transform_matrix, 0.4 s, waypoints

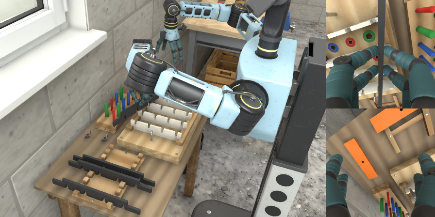R 484 -342 140, 0 0 -100, -87 50 0, 112, tips 19 -66 131, 19 66 131, -19 66 131, -19 -66 131. L 464 6 103, -1 1 -100, 95 -31 -1, 2, tips 18 9 130, 19 -9 130, -19 -9 130, -19 9 131. Base. Camera 38 969 836, 27 -76 -59, -93 -36 4
right matrix: -0.501 -0.865 -0.002 0.484 -0.865 0.501 0.001 -0.342 0.000 0.002 -1.000 0.140; gripper: 0.112; thumb: 0.019 -0.066 0.131; index: 0.019 0.066 0.131; middle: -0.019 0.066 0.131; ring: -0.019 -0.066 0.131
left matrix: 0.308 0.951 -0.008 0.464 0.951 -0.308 0.005 0.006 0.003 -0.009 -1.000 0.103; gripper: 0.002; thumb: 0.018 0.009 0.130; index: 0.019 -0.009 0.130; middle: -0.019 -0.009 0.130; ring: -0.019 0.009 0.131
base: 0.000 0.000 0.000

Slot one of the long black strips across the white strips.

right matrix: -0.501 -0.865 -0.002 0.484 -0.865 0.501 0.002 -0.342 -0.001 0.003 -1.000 0.140
left matrix: 0.008 1.000 0.001 0.467 1.000 -0.008 0.003 -0.040 0.003 0.001 -1.000 0.085; gripper: 0.000; thumb: 0.018 -0.004 0.124; index: 0.019 0.012 0.119; middle: -0.019 0.011 0.120; ring: -0.019 -0.012 0.119
